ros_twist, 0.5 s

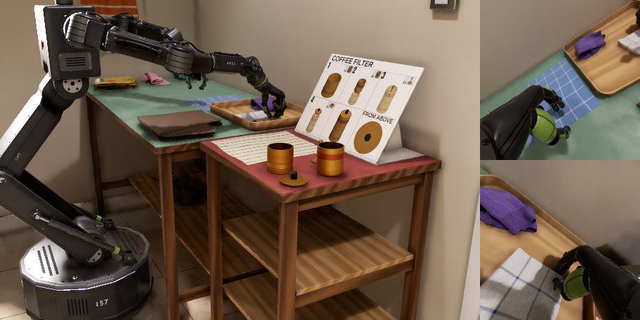R 693 -313 807, 2 1 -100, 100 -4 2, 13, tips 16 37 122, 23 64 124, 6 65 123, -10 40 64, -21 39 58. L 540 78 871, -13 -14 -98, -99 -1 13, 38, tips 15 -20 124, 24 -73 125, 6 -73 125, -10 -40 66, -21 -39 59. Base. Camera -260 -1911 1243, 43 85 -31, 89 -46 -1

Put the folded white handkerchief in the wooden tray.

right_twist: {linear: {x: 0.000, y: 0.002, z: -0.001}, angular: {x: 0.00, y: 0.00, z: 0.00}}
right_gripper: {position: 0.025}
right_thumb: {thumb_x: -0.001, thumb_y: -0.004, thumb_z: 0.001}
right_index: {index_x: 0.001, index_y: -0.001, index_z: 0.001}
right_middle: {middle_x: 0.000, middle_y: -0.002, middle_z: 0.002}
right_ring: {ring_x: 0.001, ring_y: -0.002, ring_z: 0.002}
right_little: {little_x: -0.002, little_y: 0.000, little_z: 0.000}
left_twist: {linear: {x: 0.000, y: 0.000, z: 0.000}, angular: {x: 0.00, y: 0.00, z: 0.00}}
left_gripper: {position: 0.038}
left_thumb: {thumb_x: 0.000, thumb_y: 0.000, thumb_z: 0.000}
left_index: {index_x: 0.000, index_y: 0.000, index_z: 0.000}
left_middle: {middle_x: 0.000, middle_y: 0.000, middle_z: 0.000}
left_ring: {ring_x: 0.000, ring_y: 0.000, ring_z: 0.000}
left_little: {little_x: 0.000, little_y: 0.000, little_z: 0.000}
cmd_vel: {linear: {x: 0.000, y: 0.000}, angular: {z: 0.000}}
